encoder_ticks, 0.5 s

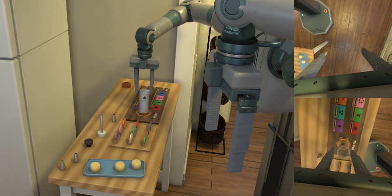R joints 73 83 -90 128 -102 79 154, 402 -447 937, 0 0 -100, -95 31 0, 56. L joints 5 107 17 131 -63 94 -136, 352 433 1214, 0 0 -100, 0 100 0, 128. Torso joints 780. Base. Camera 564 932 1548, -12 -90 -42, -99 11 3
2879,2994,1027,3507,885,2941,3803,56,2107,3270,2236,3541,1336,3119,501,128,780,0,0,2048

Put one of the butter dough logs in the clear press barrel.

2916,2811,1032,3524,888,3008,3753,47,2107,3270,2236,3541,1336,3119,501,128,780,0,0,2048
